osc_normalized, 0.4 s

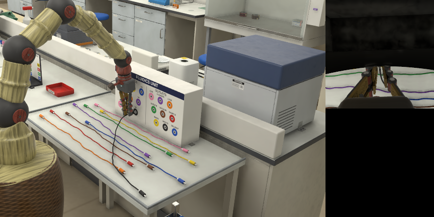R 645 80 75, 14 0 -99, 1 -100 0, 12. Base. Camera -499 -1369 889, 63 67 -39, 74 -67 4

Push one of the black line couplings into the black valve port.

[0.042, 0.002, 0.006, -0.007, -0.014, 0.001, 0.99, 0.000, 0.000, 0.000]
